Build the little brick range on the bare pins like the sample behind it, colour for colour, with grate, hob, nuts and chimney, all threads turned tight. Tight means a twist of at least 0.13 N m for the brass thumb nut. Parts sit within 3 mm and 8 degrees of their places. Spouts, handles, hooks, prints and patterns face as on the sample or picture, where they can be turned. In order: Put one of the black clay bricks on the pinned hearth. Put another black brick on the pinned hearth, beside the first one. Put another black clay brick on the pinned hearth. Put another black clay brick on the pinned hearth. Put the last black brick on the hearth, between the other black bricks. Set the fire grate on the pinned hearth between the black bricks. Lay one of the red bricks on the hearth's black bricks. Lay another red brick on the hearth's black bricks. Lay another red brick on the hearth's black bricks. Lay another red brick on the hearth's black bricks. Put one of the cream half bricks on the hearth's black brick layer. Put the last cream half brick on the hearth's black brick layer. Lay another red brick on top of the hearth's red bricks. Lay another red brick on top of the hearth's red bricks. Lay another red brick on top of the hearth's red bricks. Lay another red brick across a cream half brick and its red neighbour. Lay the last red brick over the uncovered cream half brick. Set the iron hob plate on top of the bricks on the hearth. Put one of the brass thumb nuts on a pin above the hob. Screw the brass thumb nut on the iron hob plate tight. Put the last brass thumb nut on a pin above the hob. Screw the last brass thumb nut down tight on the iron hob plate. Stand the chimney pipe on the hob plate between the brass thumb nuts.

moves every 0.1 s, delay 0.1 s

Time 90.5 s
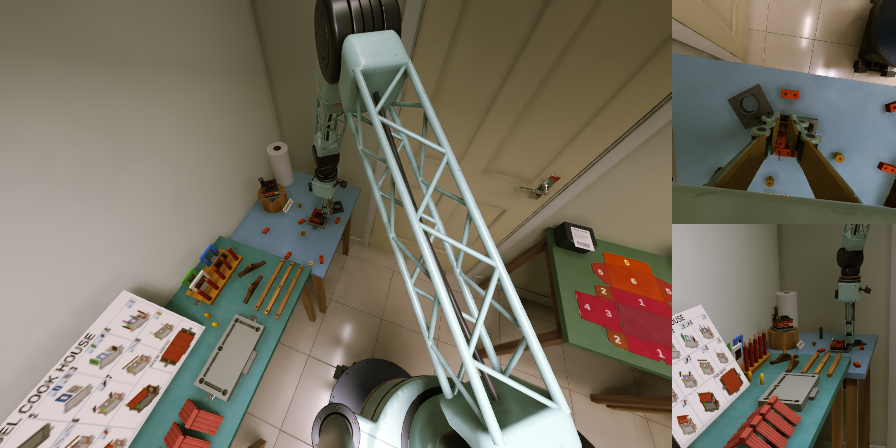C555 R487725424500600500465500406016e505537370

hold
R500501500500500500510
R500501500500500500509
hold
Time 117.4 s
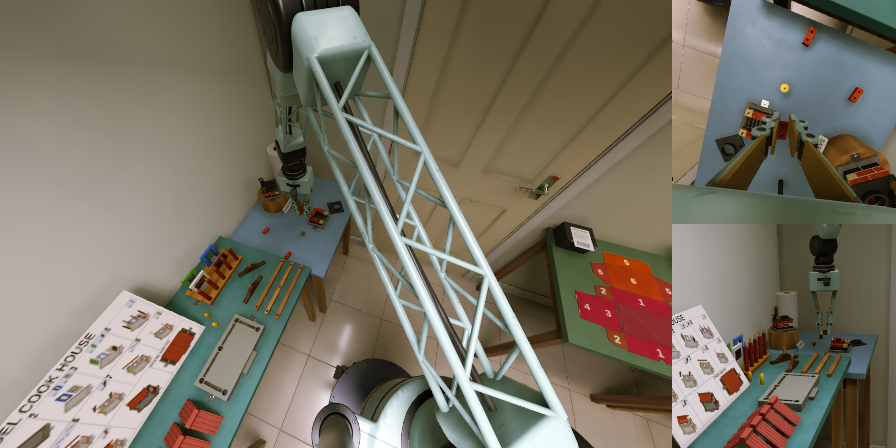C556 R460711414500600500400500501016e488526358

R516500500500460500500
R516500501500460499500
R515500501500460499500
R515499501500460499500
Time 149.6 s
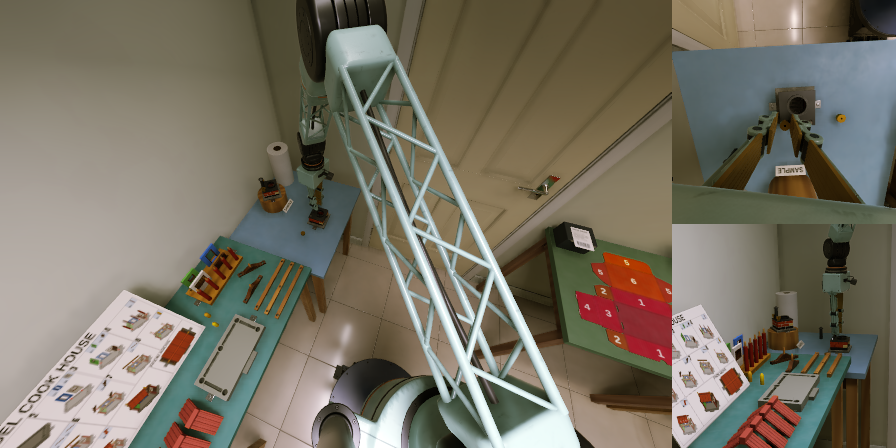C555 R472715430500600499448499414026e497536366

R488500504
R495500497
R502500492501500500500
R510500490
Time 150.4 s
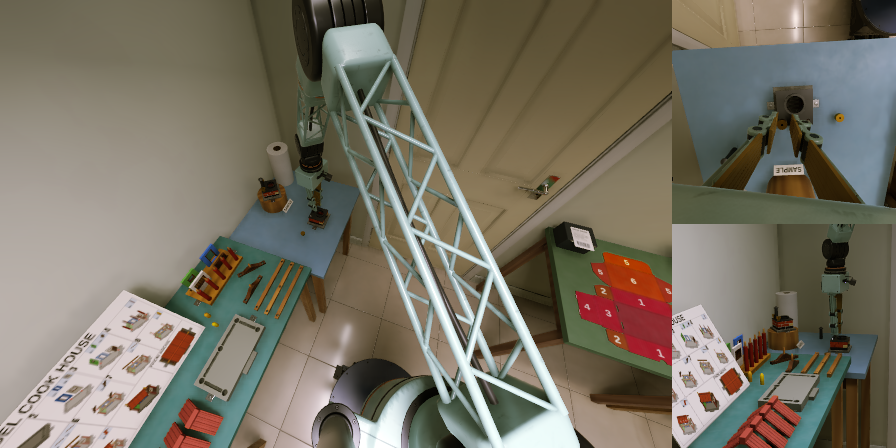C555 R474715428500600501448500414026e498533365

R497500508
R490500511
R485500512
R485500509
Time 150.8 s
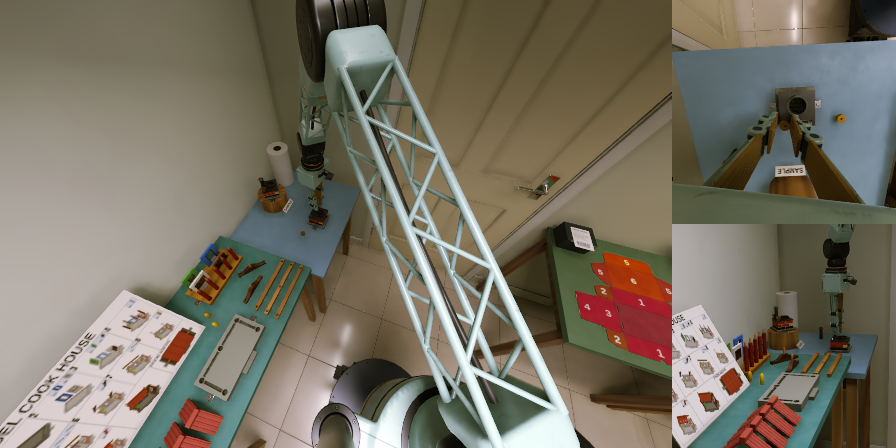C555 R473715430500600499448499414026e497536366

R487500504
R495500498
R502500492
R510500490
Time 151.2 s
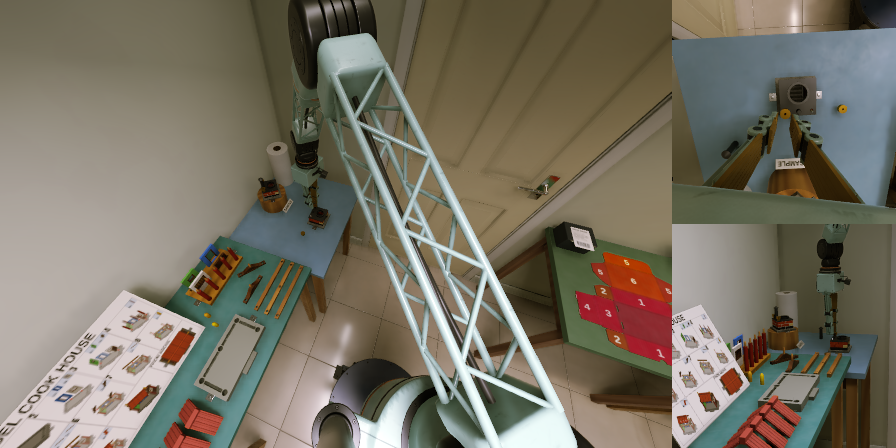C556 R469715431500600499448500414025e495536365

R515500490
R516500492
R512499497
R505500503
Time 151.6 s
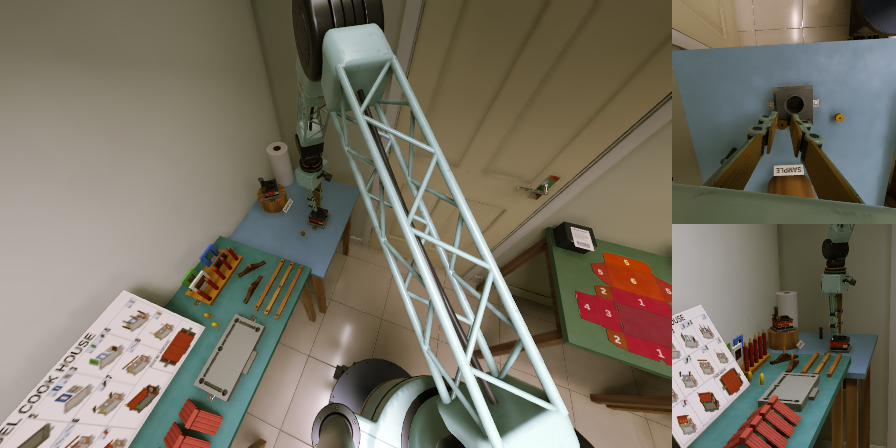C555 R474715428500600500448500414025e498533365

R497500508
R490500510
R485500512
R484500509
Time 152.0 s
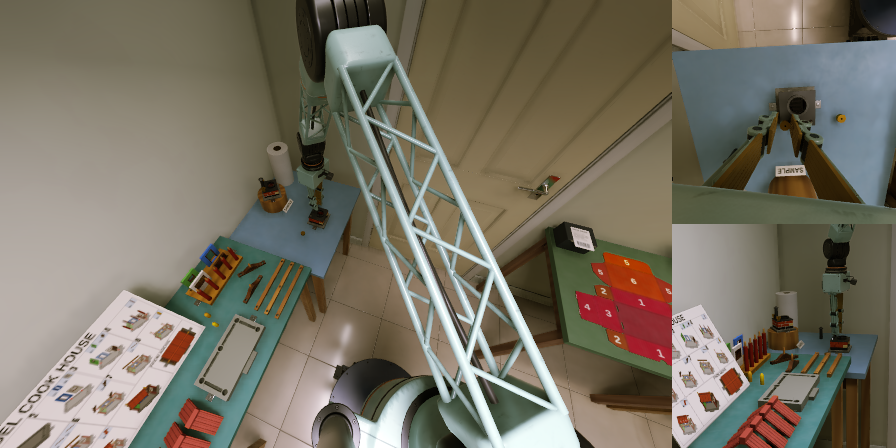C555 R473715430500600499448499414026e497536366

R487500505
R495500497
R503500492
R510500490
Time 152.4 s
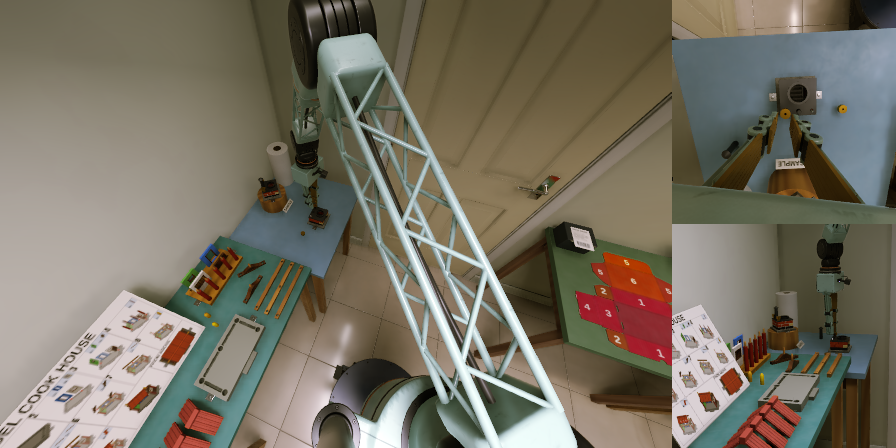C556 R469715431500600499448500414025e495536365

R514500490
R515500492
R513499497
R506500503
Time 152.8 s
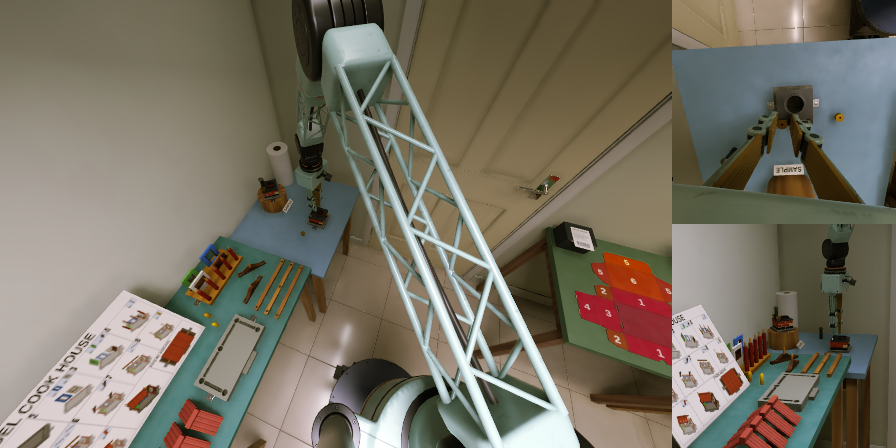C555 R474715428500600501448500414026e498533365

R497500508
R489500510
R486500512
R490500509
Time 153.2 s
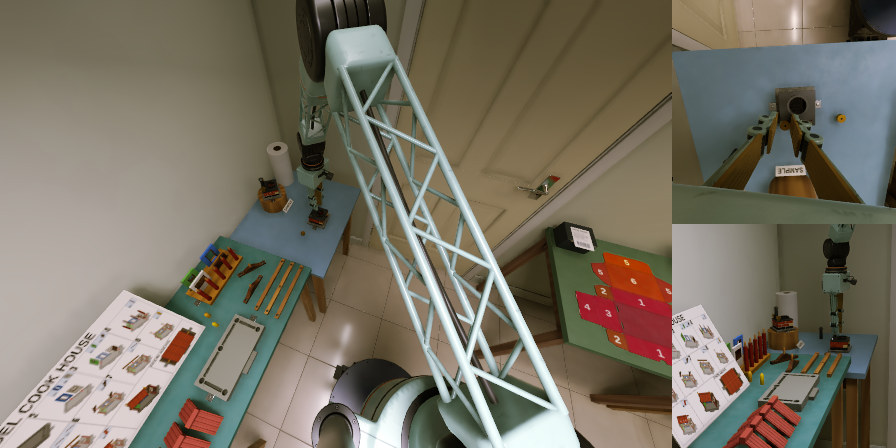C555 R473715431500600499448499414026e497536366

R495500505
R500500502
hold
R500500502
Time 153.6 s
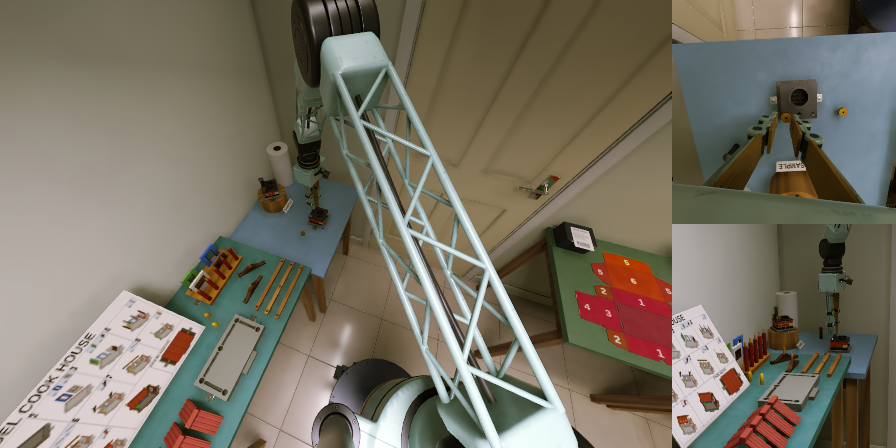C555 R471715432500600499448499414026e496536366

R496500502
R492500501
R495500497
R502500492
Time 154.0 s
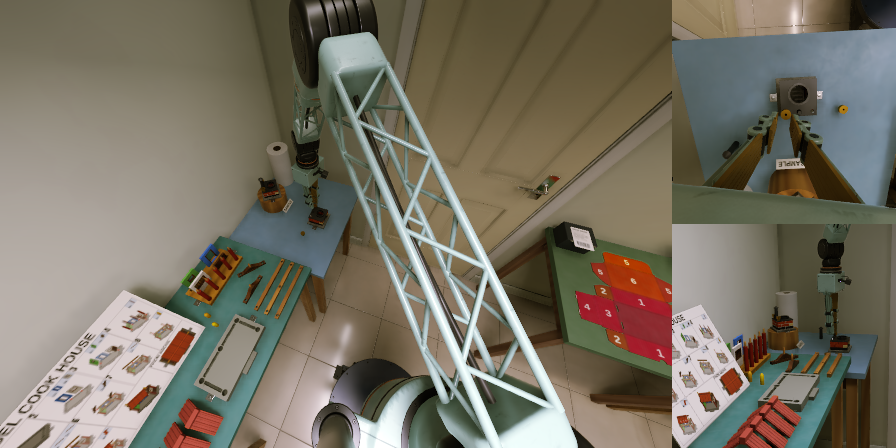C556 R469715432500600500448500414025e495536366

R510500490
R515500490
R516500492
R513500496
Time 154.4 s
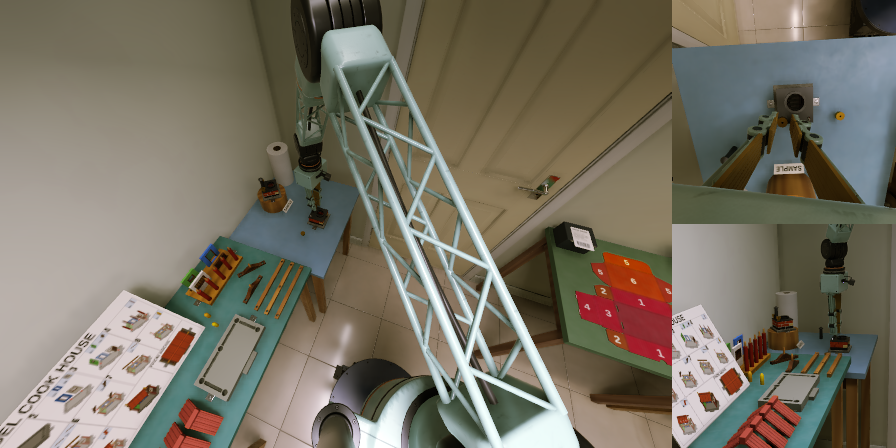C555 R474715428500600501448500414025e498533365

R505500503
R497500508
R490500511
R485500512
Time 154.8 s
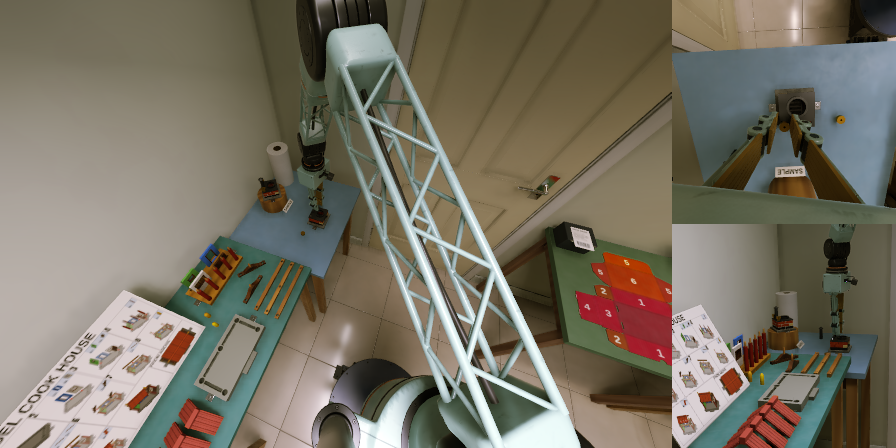C555 R473715430500600499448499414026e498535366

R484500509
R487500504
R495500498
R503500492
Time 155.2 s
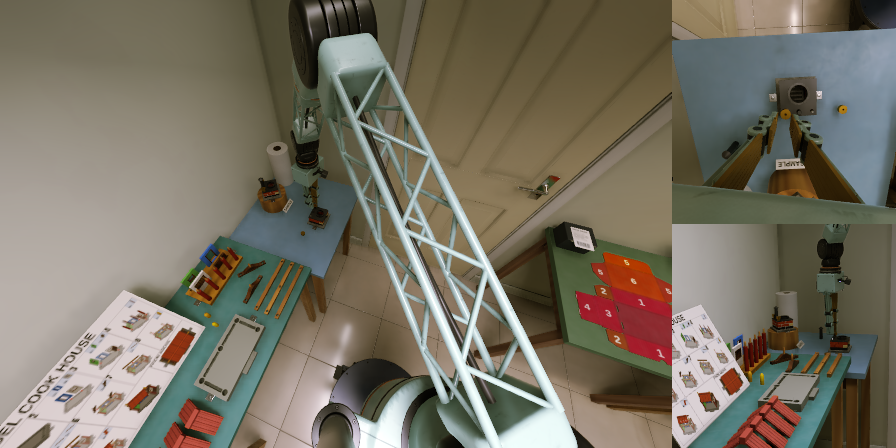C556 R469715432500600499448500414026e495537366

R510499490
R514500490
R512500494
R506499500
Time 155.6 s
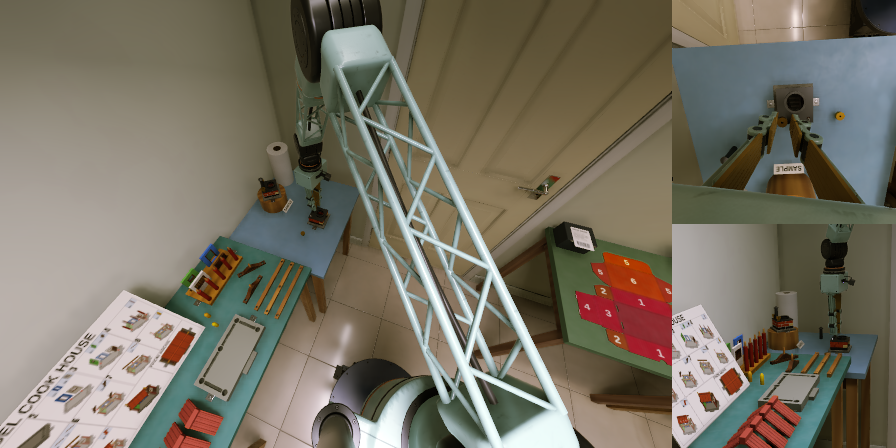C555 R473715428500600501448500414025e497534365

R499500504
R494500505
R494500504
hold
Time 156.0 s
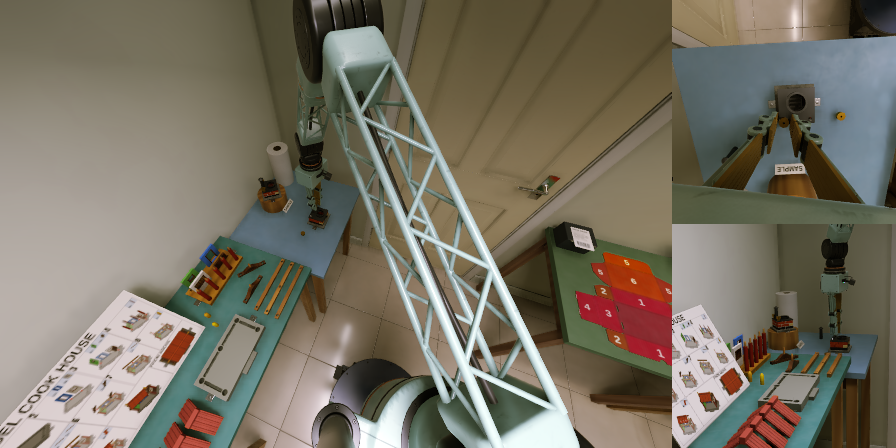C556 R472715430500600500448500414025e497535366

hold
R501500500500500500485
hold
R500500500
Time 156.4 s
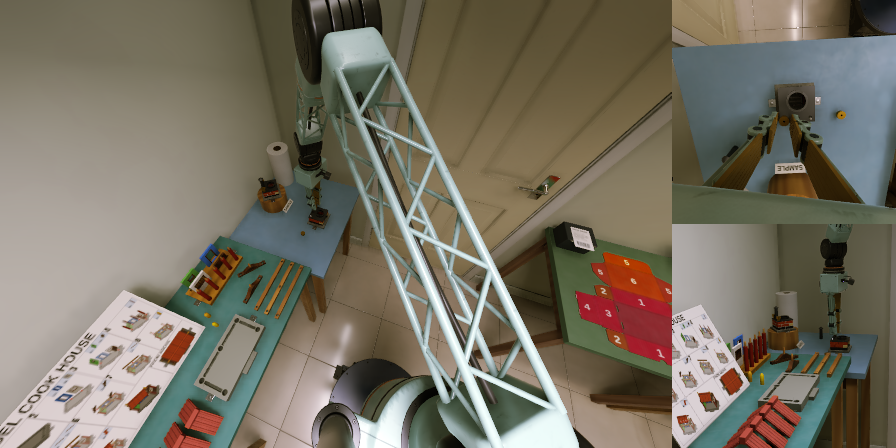C556 R472715430500600500448500414023e497535366

hold
hold
hold
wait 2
R500500501501505500500
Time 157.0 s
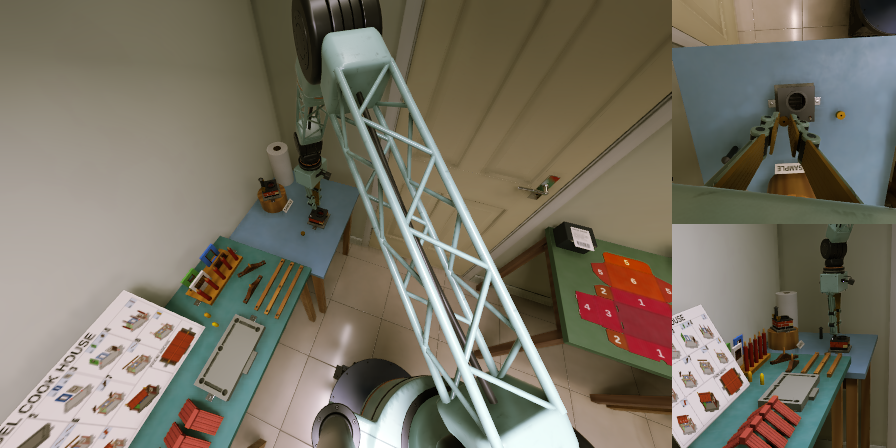C555 R472715430500600499448500414019e497535366

R500500501501511500500
R500500501500520500500
R500500501500528500500
R500500501501534500500
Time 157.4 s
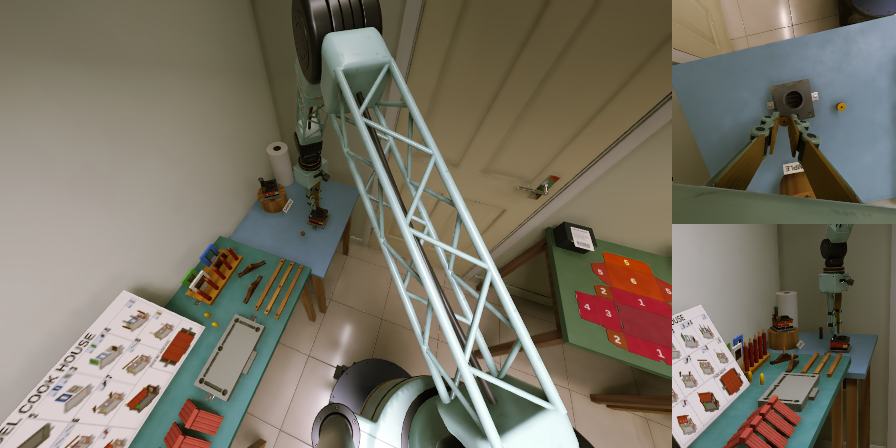C556 R472715430500600499428500431019e497535366

R500500501501536500500
R500500501500537500500
R500500501500537500500
R500500501500537500500
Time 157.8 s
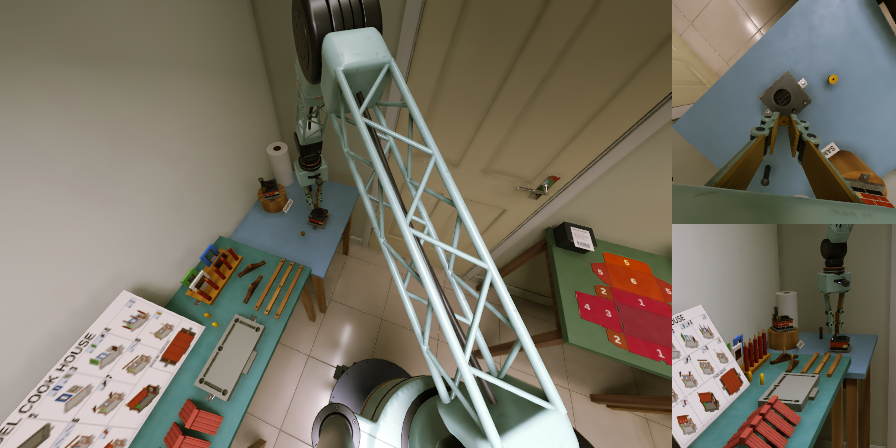C556 R472715430500600499403500476019e497535366

R500500501501537500500
R500500501501537500500
R500500501500537500500
R500500501500537500500
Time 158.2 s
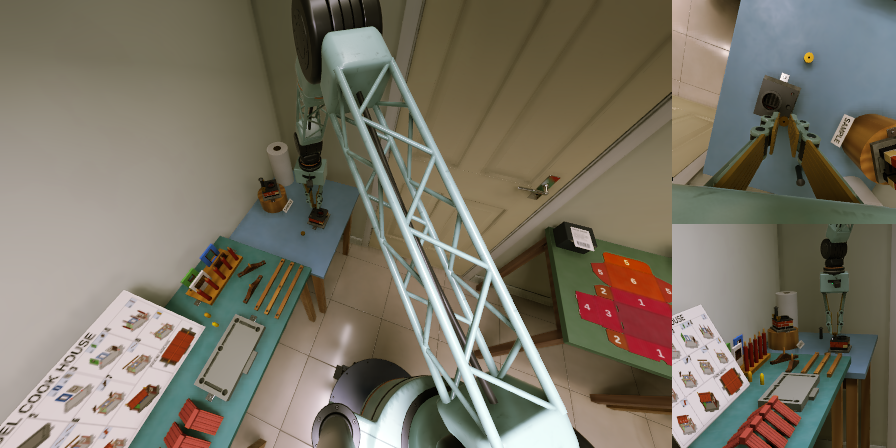C555 R472715430500600500404500528019e497535366

R501500501500537500500
R501500501501536499500
R501500501500533499500
R500500501500524500500
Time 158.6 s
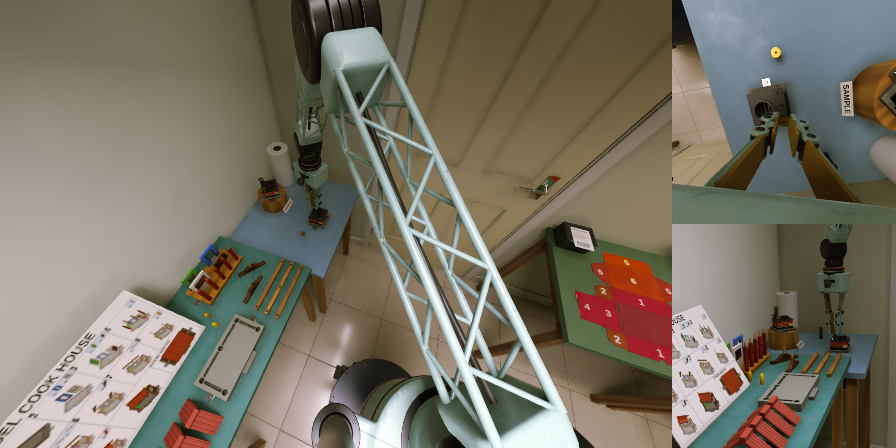C556 R472715430500600500430501571019e497535366

R501500501500516500500
R501500501501508500500
hold
hold
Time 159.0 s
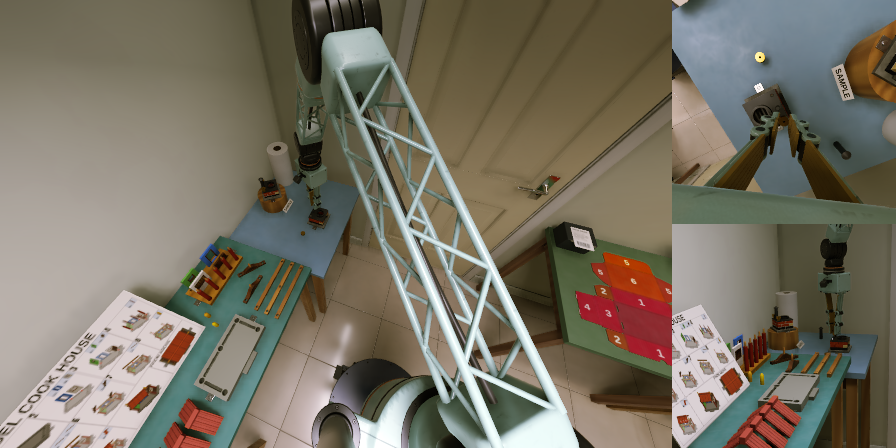C555 R472715430500600500441500581019e497535366

R501500501500505500500
R501500501500512500500
R501500501500523500500
R501500501500532499500
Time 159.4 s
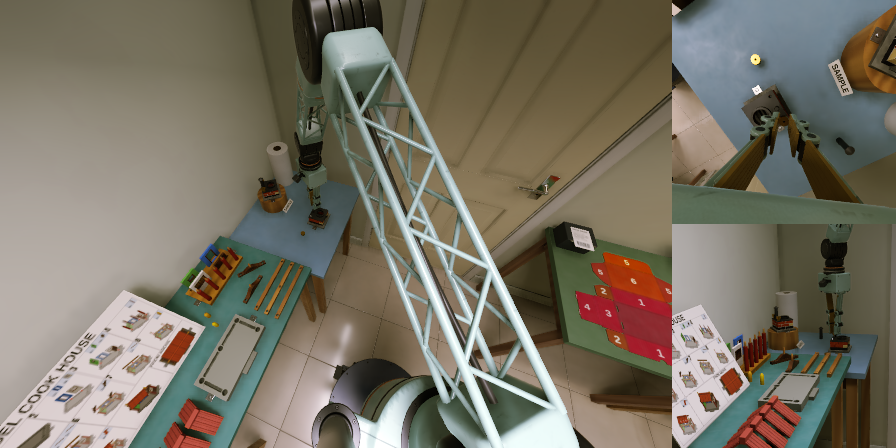C555 R472715430500600499455500589019e497535366

R501500501500539499500
R500500500501542499500
R500500500501542500500
R500500500500542500500
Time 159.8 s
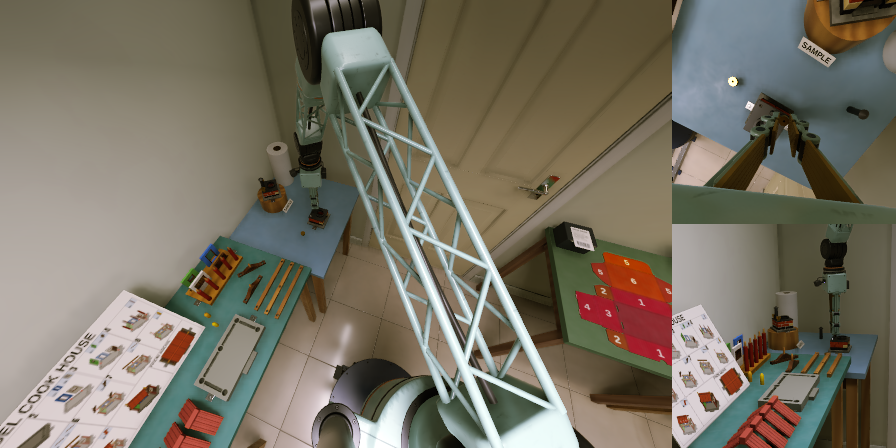C555 R472715430500600500511500599018e497535366

R500500501500542500500
R500500501500542500500
R500500501500540500500
R500500501500537500500
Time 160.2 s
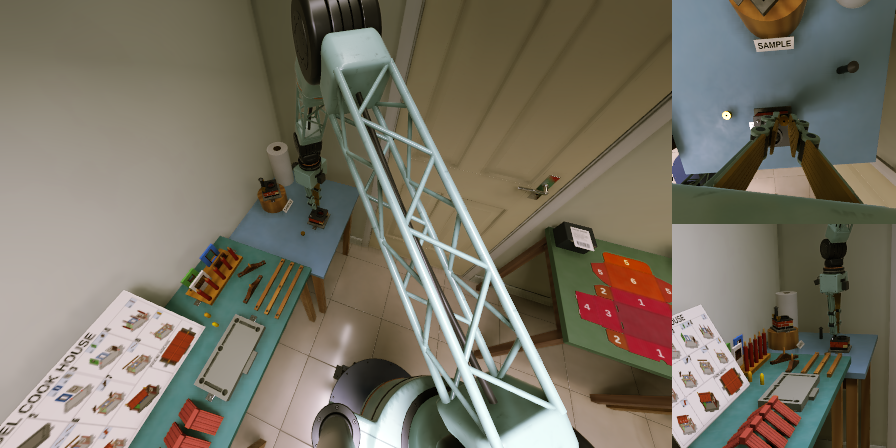C556 R472715430500600499565500576018e497535366

R500500501501528500500
R500500501501518500500
R500500501500508500500
R500500501500503500500
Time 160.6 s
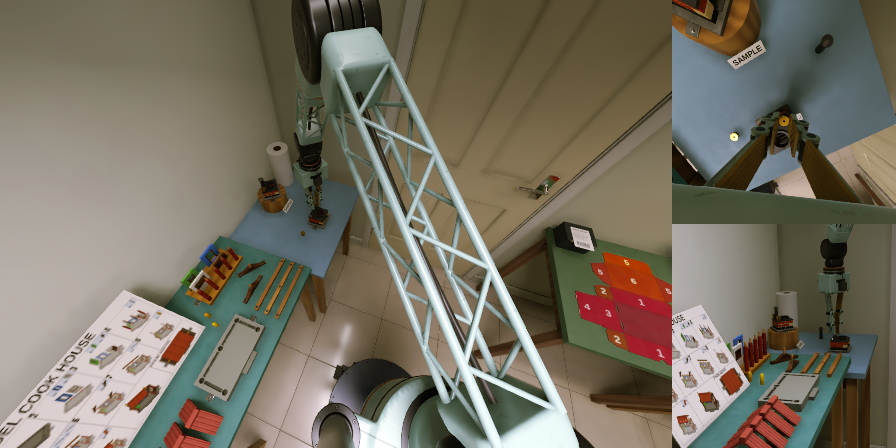C555 R472715430500600500585500553018e497535366

hold
hold
R500500501500499500510
R500500501500499500509
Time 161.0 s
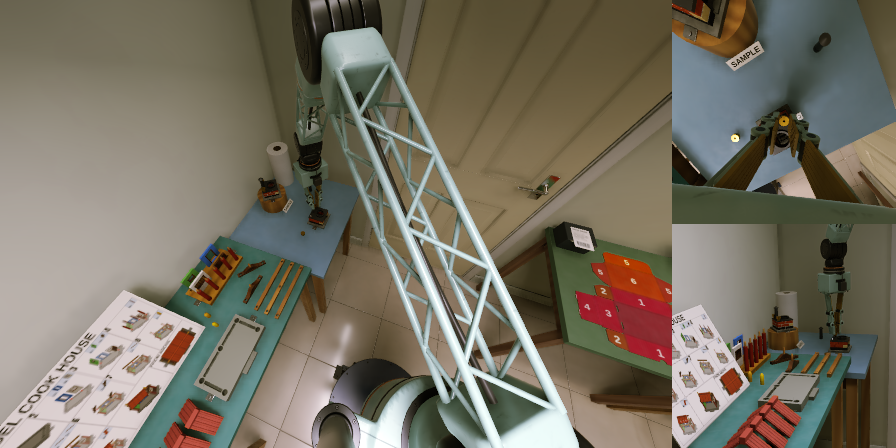C555 R472715430500600499585500553018e497535366

hold
hold
R500500499500499500500
R500500500500495500500
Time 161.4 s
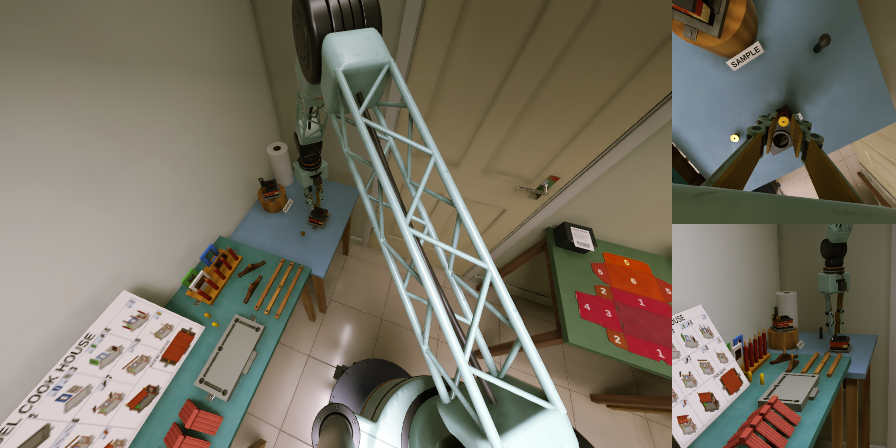C556 R472715430500600500584500554027e497535366

R500500500500489500500
R500500500500479500500
R500500500500470500500
R500500500500465500500
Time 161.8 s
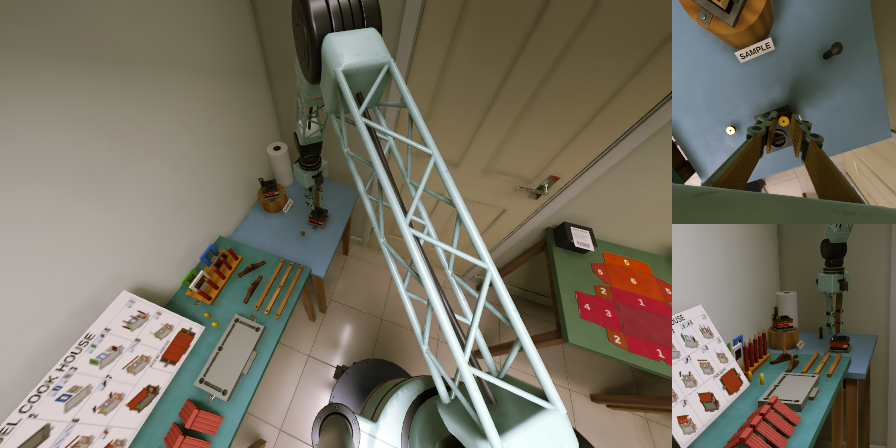C555 R472715430500600500566500575027e497535366

R500500500500463500500
R500500499500461500500
R500500500500461500500
R500500500500462500500
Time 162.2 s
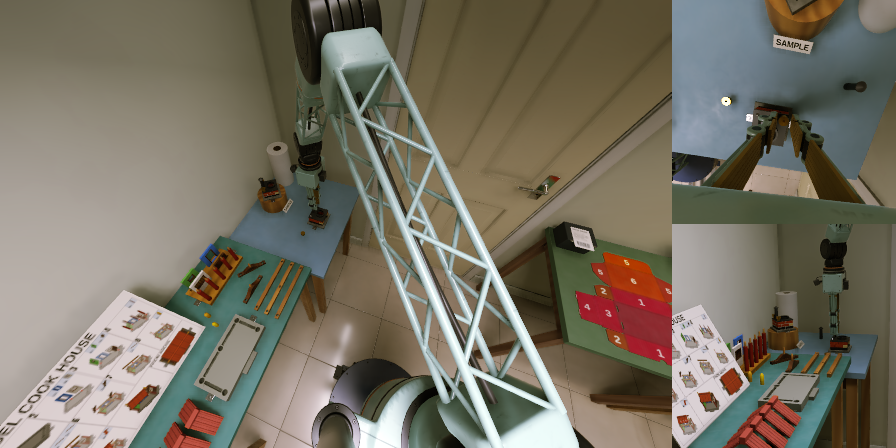C555 R472715430500600500517500599027e497535366

R500500500500462500500
R500500500500461500500
R500500500500461500500
R500500500500461500500
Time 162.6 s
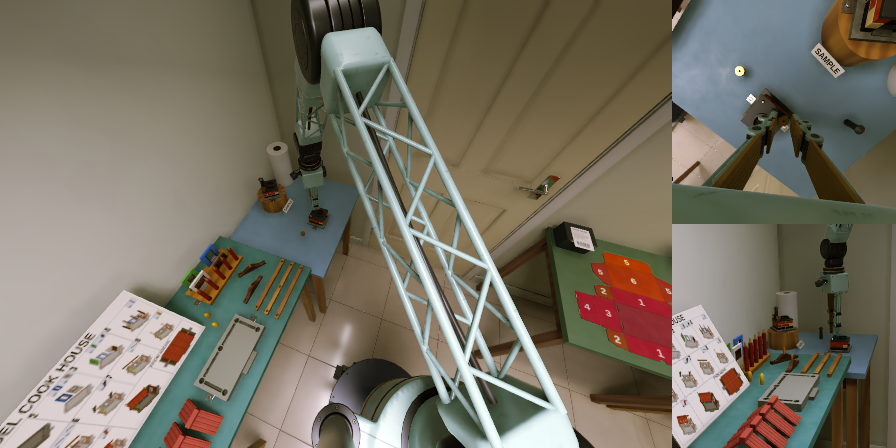C556 R472715430500600500462500593027e497535365

R500500500500461500500
R501500500499461500500
R501500500499462500500
R500500500500462500500
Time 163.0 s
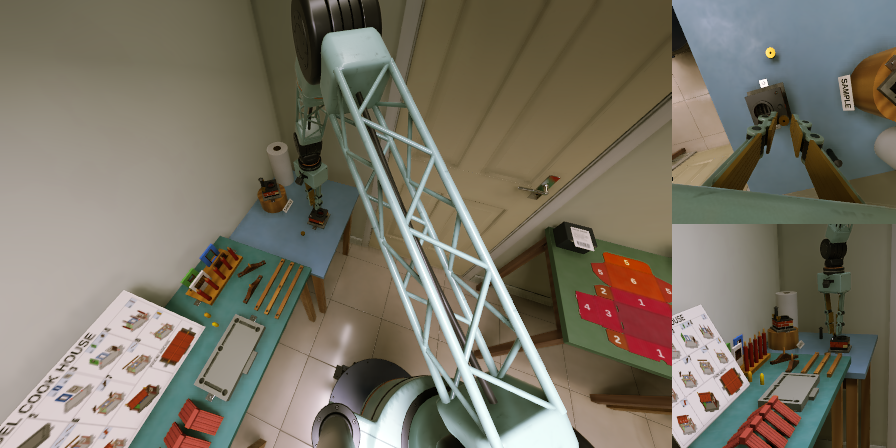C556 R472715430500600500419501558027e497535366

R499500500500462500500
R500500500500461500500
R500500500500461500500
R500500500500461500500
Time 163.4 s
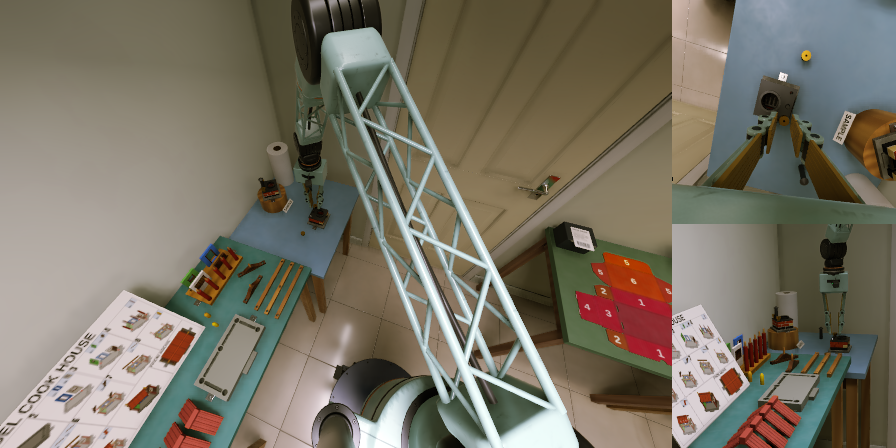C556 R472715430500600500400500506027e497535366

R500500500500462500500
R500500500500463500500
R500500500500467500500
R500500500500475500500
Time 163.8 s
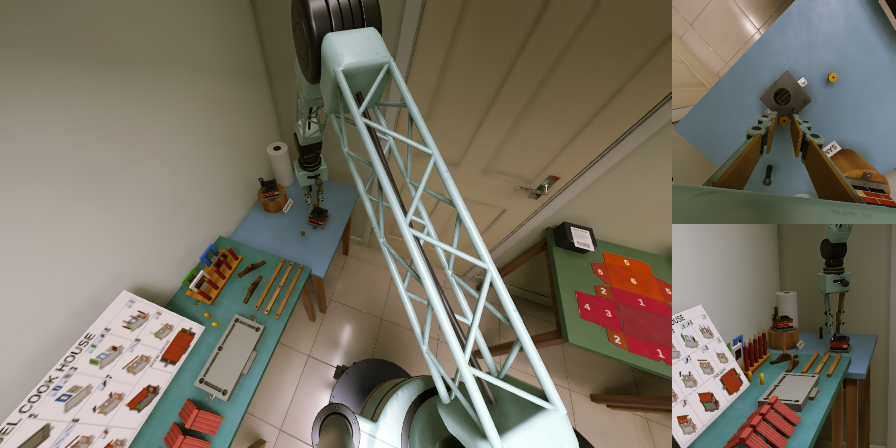C555 R472715430500600500411500455027e497535366

R500500500500484500500
R500500500500492500500
hold
R500500500
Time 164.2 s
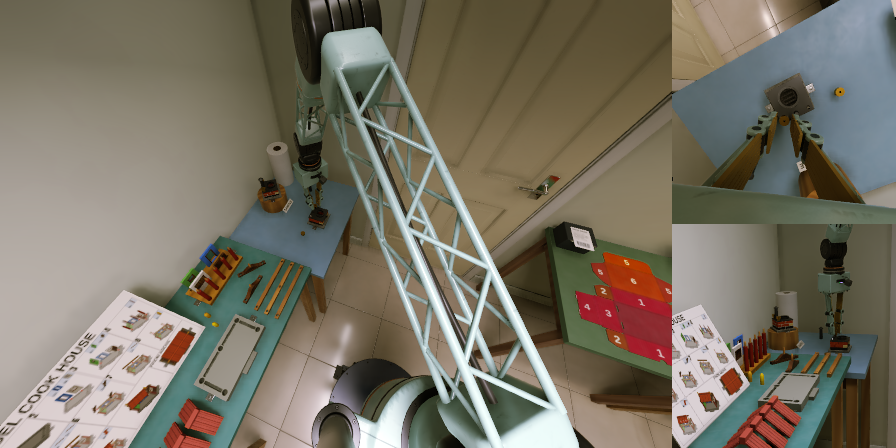C556 R472715430500600500419500442027e497535366

R500500500500501500483
hold
hold
hold
hold
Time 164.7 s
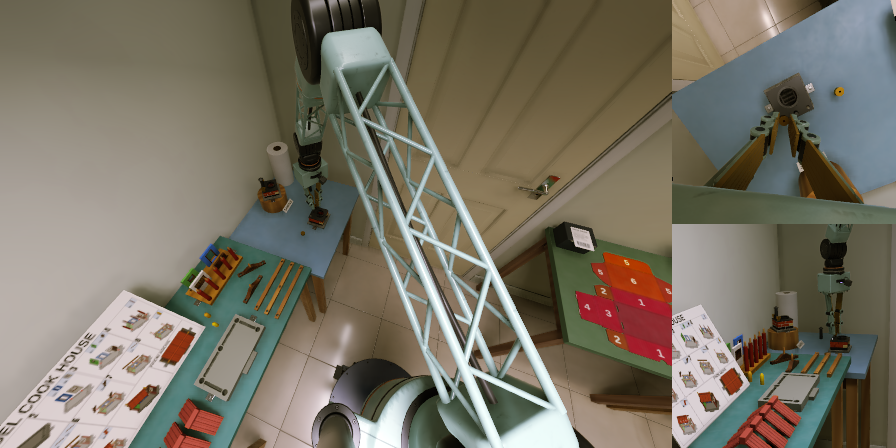C555 R472715430500600500418500442019e497535366

hold
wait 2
R501500500500504500500
R501500500500510500500
R501500500500520500500
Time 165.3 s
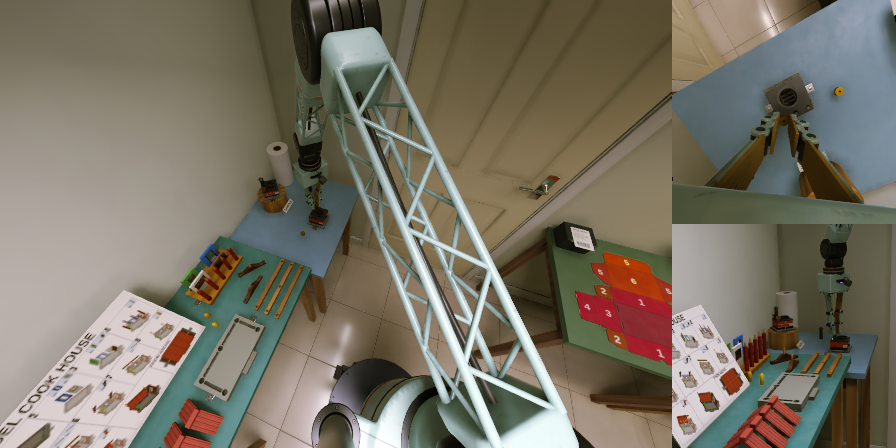C556 R472715430500600500416500445018e497535366

R500500500500528500500
R500500500500534500500
R501500500500536500500
R501500500500537500500
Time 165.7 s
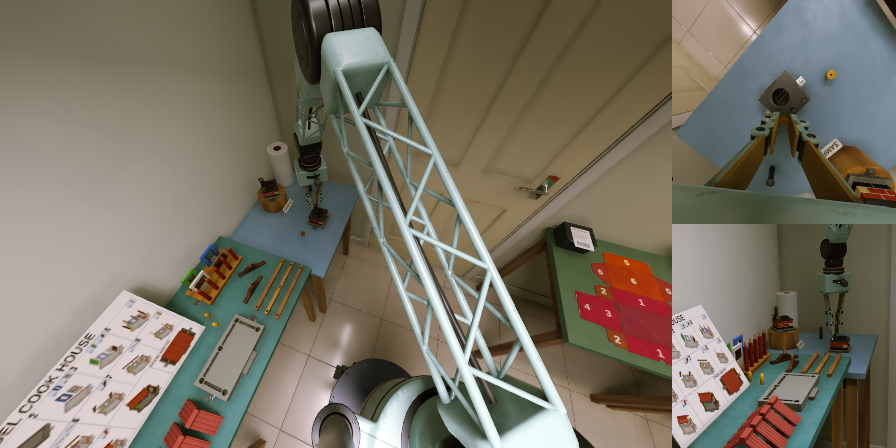C556 R472715430500600500401500483018e497535366

R501500500500537500500
R500499500500536500500
R500499500500536500500
R500499500500536500500
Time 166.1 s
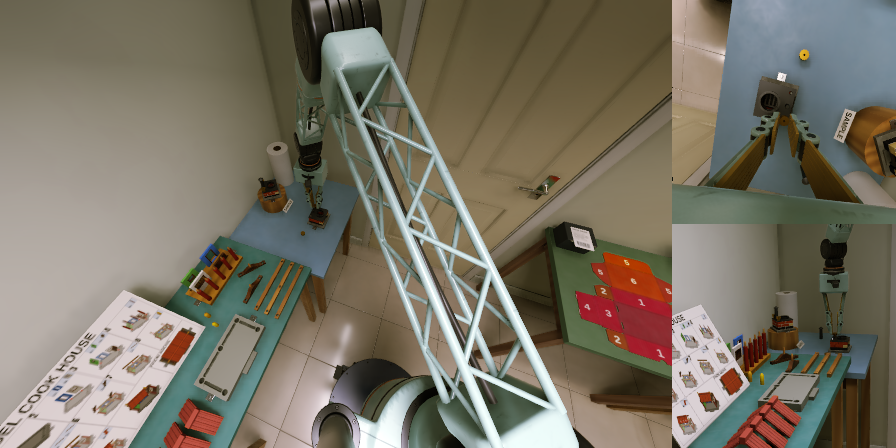C556 R472715430500600500407500536018e497535366

R500499500500537500500
R500499500500537500500
R500499500500536500500
R500499500500534500500
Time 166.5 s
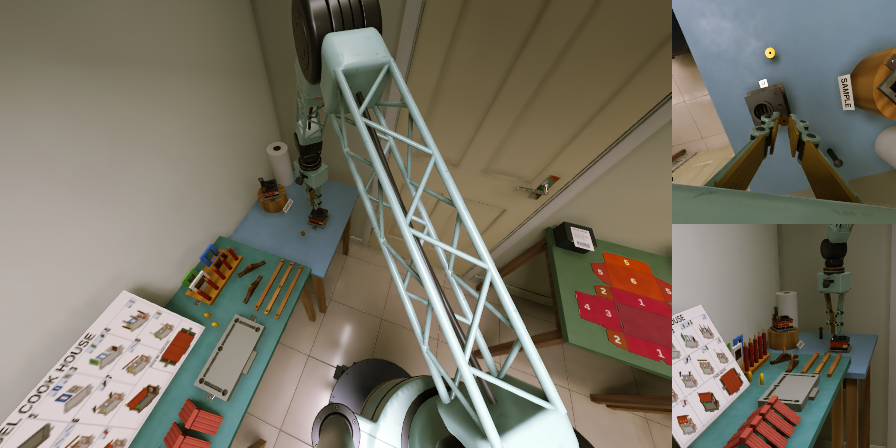C556 R472715430500600500437500578019e497535366

R500500500500533500500
R500500500500526500500
R500500500500517500500
R500500500500508500500
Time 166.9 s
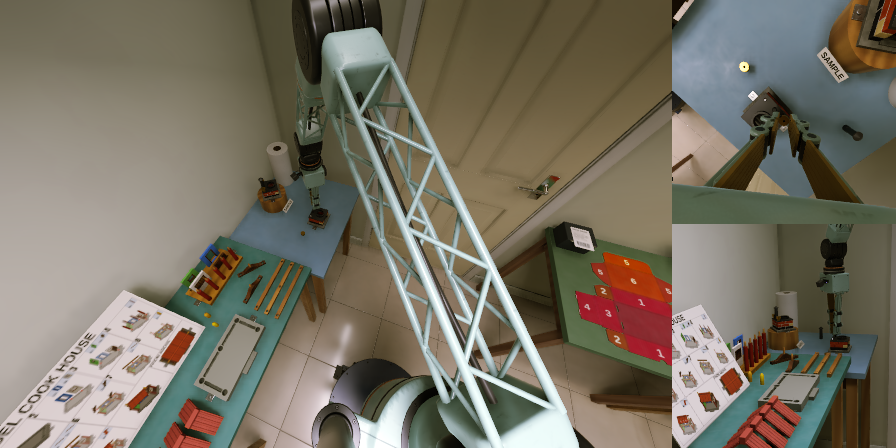C556 R472715430500600500473500596019e497535366

R500500500500503500500
hold
hold
R500500500500505500500
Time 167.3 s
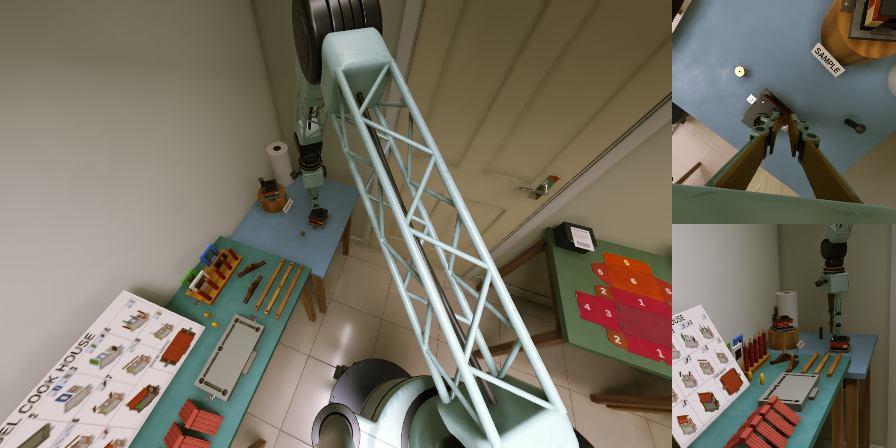C556 R472715430500600500477500597019e497535366

R500500500500512500500
R500500500500520500500
R500500500500525500500
R500500500500522500500
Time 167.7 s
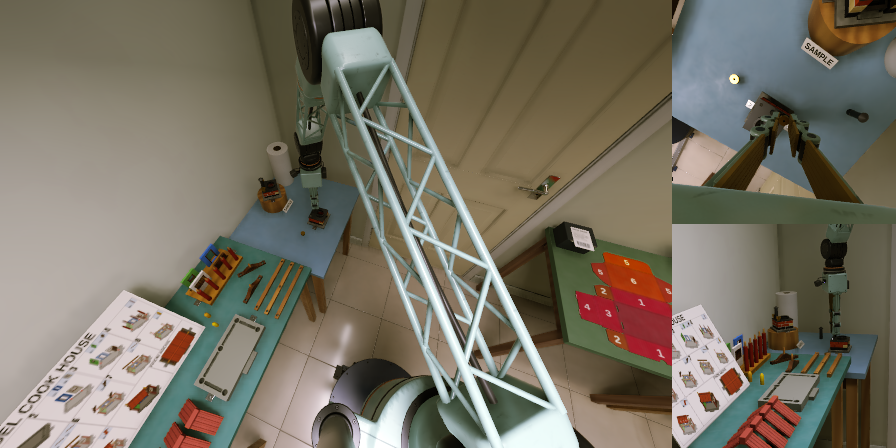C556 R472715430500600499502501600018e497535366

R500500500500515500500
R500500500500509500500
hold
hold
